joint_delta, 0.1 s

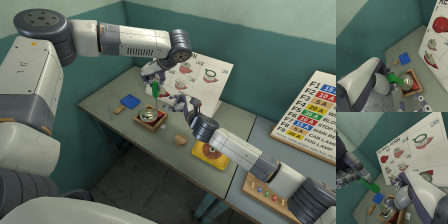R joints 52 8 -79 82 -5 -25 139, 570 230 166, 3 95 -31, 100 -4 0, 29, tips 14 16 124, 15 77 125, 6 44 74, -10 40 66, -21 39 60. L joints 103 39 -110 93 75 -106 137, 574 293 232, 0 0 -100, -6 -100 0, 11, tips 16 -28 124, 16 -64 125, 7 -45 62, -10 -43 56, -22 -41 51. Torso joints 775. Base. Head 24 48. Camera 122 32 645, 61 27 -74, 41 -91 0

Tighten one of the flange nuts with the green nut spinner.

R499499500499498500500499t500500500m500500500r500500500l500500500 L497500491500499510505489t501487496i502513496m500500500r500500500l501501501 B500500500 E499500
